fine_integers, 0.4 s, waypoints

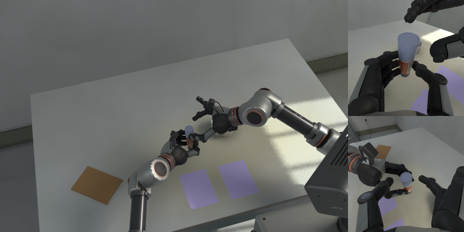R 653 149 884, 43 73 -53, 89 -45 10, 57, tips 0 -38 145, 23 102 130, 0 36 147, -23 102 130. L 663 166 804, 64 -69 -34, -73 -68 0, 24, tips 0 21 144, 23 -19 146, 0 -21 146, -23 -17 146. Camera -269 416 2005, 66 -14 -74, -26 -96 -5
65313,14876,88431,-20316,-13238,-12039,5680,0,-3803,14511,2303,10219,12960,0,3647,14688,-2303,10219,12961,66308,16644,80374,20685,-8963,14457,2356,0,2060,14426,2303,-1850,14601,0,-2066,14642,-2303,-1736,14557

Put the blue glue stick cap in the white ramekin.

66096,15989,86076,-20340,-13309,-12084,4162,0,-2990,14516,2303,10248,12934,0,2801,14692,-2303,10248,12933,66317,16661,80373,20684,-8960,14457,894,0,-945,12924,2303,-57,13902,0,-68,13937,-2303,-197,13961
